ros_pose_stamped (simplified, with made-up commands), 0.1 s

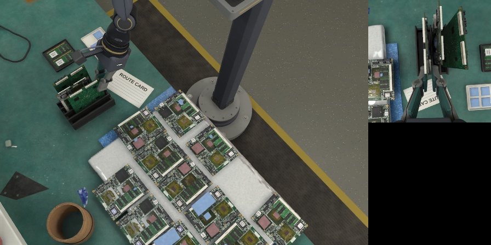R 526 -41 89, 46 -3 -89, -4 -100 1, 7. Camera 663 422 925, -27 -26 -93, -77 64 4
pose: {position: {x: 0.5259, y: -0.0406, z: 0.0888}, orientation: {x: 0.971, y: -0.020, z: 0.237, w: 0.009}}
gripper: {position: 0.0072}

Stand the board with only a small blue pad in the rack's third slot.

pose: {position: {x: 0.5260, y: -0.0406, z: 0.0839}, orientation: {x: 0.971, y: -0.020, z: 0.238, w: 0.009}}
gripper: {position: 0.0000}
